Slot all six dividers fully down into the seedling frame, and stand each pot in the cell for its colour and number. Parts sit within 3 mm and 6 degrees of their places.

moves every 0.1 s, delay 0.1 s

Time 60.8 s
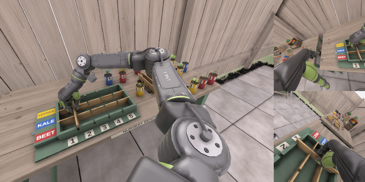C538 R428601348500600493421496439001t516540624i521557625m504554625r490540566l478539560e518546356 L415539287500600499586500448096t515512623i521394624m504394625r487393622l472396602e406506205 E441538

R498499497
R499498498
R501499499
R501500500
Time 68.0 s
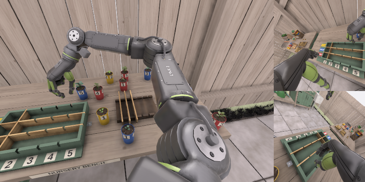C538 R427577348500600493421496439016t515531624i524562625m506562625r490540566l478539560e516537354 L415539286499600499586500448096t515512623i521394624m504394625r487393622l472396602e405506204 E441538

B491480510
B494488506
hold
hold
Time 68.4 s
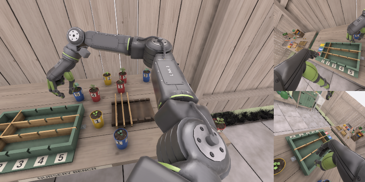C538 R427577348500600493421496439016t515531624i524562625m506562625r490540566l478539560e516537353 L415539286499600499586500448096t515512623i521394624m504394625r487393622l472396602e405506203 E441538

hold
hold
hold
hold
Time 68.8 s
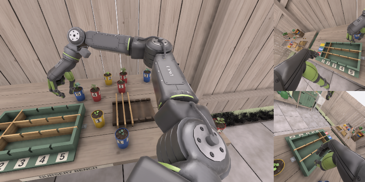C538 R427577348500600493421496439016t515531624i524562625m506562625r490540566l478539560e517537355 L415539287500600499586500448096t515512623i521394624m504394625r487393622l472396602e406506205 E441538

hold
hold
hold
hold
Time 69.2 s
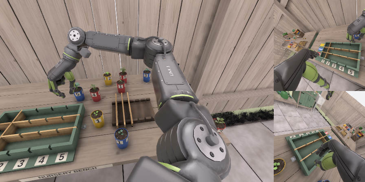C538 R427577348500600493421496439016t515531624i524562625m506562625r490540566l478539560e517537354 L415539287499600499586500448096t515512623i521394624m504394625r487393622l472396602e406506205 E441538

R508500500t500502500i500499500m500499500 L496501492
R517501501500501500500t500501500 L491503485
R528503501500505501500 L485505477
R536504502500508501500 L481507470500499500500
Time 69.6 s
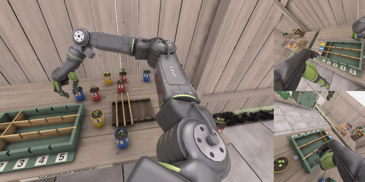C538 R432578349500600493420496440014t515532624i523562625m506562625r490540566l478539560e520538355 L413540283499600499585500448096t515512623i521394624m504394625r487393622l472396602e405507202 E441538

R544506504501510501500 L476509463500498500500
R548507505501512502500 L472510459500498500500e487514458
R551508504500513502500 L470511457500498500500e489515455
R551507504500513501500 L471511457500498500500e492517455
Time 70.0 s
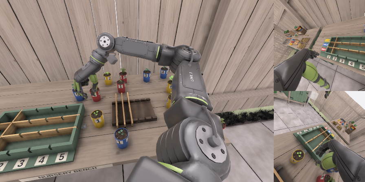C538 R451581351496600495412494454014t515532624i523562625m506562625r490540566l478539560e542544353 L401545267500600500587500450096t515512623i521394624m504394625r487393622l472396602e398512186 E441538

R551507505501513501500 L471511458500498500500e495519456
R550507505501513501500 L471512458500498500500e498520457
R550508505501513501500 L471512458500498500500
R549510505501512501500 L471511458500498500500
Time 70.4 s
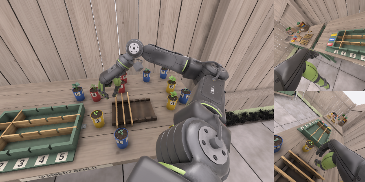C538 R473584354492600497404492472014t515532624i523562625m506562625r490540566l478539560e565555344 L389550249500600500588500453096t515512623i521394624m504394625r487393622l472396602e396520167 E441538

R542515504500509500500e531526470 L471511458
R532518503500506500500 L471511458500498500500
R518518501 L470512458
R507516501 L470512459
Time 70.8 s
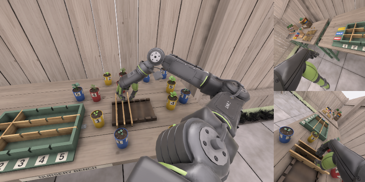C538 R490592356491600499402491485014t515532624i523562625m506562625r490540566l478539560e579567332 L376555231500600500589500455096t515512623i521394624m504394625r487393622l472396602e398531149 E441538

R501509500 L473510464500499501500
L478509470
L484506477
L489504485500500500500
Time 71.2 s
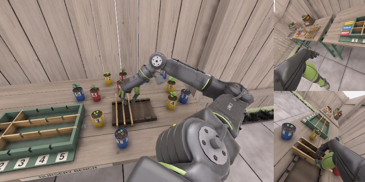C538 R491595356491600499402491484014t515532624i523562625m506562625r490540566l478539560e581568329 L366560217500600500590500456096t515512623i521394624m504394625r487393622l472396602e403539137 E441538

L494501493
L498500498
hold
hold
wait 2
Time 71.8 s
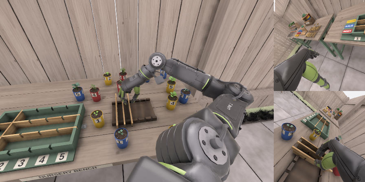C538 R491595356491600499402491484014t515532624i523562625m506562625r490540566l478539560e581568329 L364561214500600500590500456096t515512623i521394624m504394625r487393622l472396602e405541134 E441538

R499500501
hold
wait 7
R500505501
R500511502
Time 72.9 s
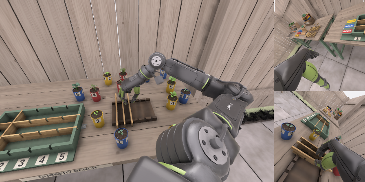C538 R491595356491600499402491484014t515532624i523562625m506562625r490540566l478539560e581567330 L364561214500600500590500456096t515512623i521394624m504394625r487393622l472396602e405541135 E441538

R500513502
R500512501500501500500
R500510501
R500508500
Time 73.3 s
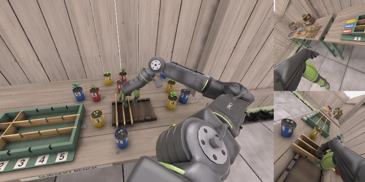C538 R491601357491600499402491485014t515532624i523562625m506562625r490540566l478539560e582567329 L364561214500600500590500456096t515512623i521394624m504394625r487393622l472396602e405541134 E441538

R501506500
R501504500
R501503500
R501504500
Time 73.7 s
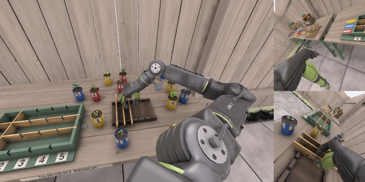C538 R491603357491600499402491485014t515532624i523562625m506561625r490540566l478539560e582568328 L364561214500600500590500456096t515512623i521394624m504394625r487393622l472396602e405541135 E441538

R501504500
hold
hold
hold
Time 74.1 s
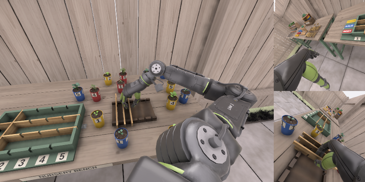C538 R491604357490599499402490485014t515532624i523562625m506562625r490540566l478539560e583568328 L364561214500600500590500456096t515512623i521394624m504394625r487393622l472396602e405541135 E441538

Rt501511499i498495499m498499500
hold
Ri498495499m499500500
Rt500505499i499495499
Rt500507498
